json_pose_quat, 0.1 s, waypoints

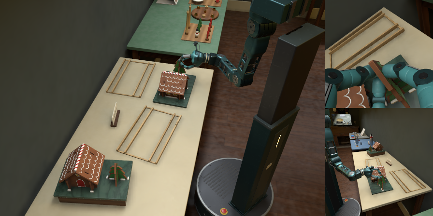R 565 35 147, 79 42 -45, -10 -63 -77, 8, tips 0 -13 150, 12 7 150, -9 5 148. Base. Camera -665 1169 1284, 58 -46 -68, -62 -78 0
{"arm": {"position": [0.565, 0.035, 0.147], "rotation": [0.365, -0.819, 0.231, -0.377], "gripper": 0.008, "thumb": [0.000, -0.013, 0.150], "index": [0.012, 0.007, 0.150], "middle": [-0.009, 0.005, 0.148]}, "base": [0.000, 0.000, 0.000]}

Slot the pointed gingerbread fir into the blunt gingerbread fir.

{"arm": {"position": [0.565, 0.035, 0.142], "rotation": [0.360, -0.823, 0.230, -0.374], "gripper": 0.000, "thumb": [0.000, -0.010, 0.148], "index": [0.005, 0.002, 0.146], "middle": [-0.006, 0.003, 0.146]}, "base": [0.000, 0.000, 0.001]}
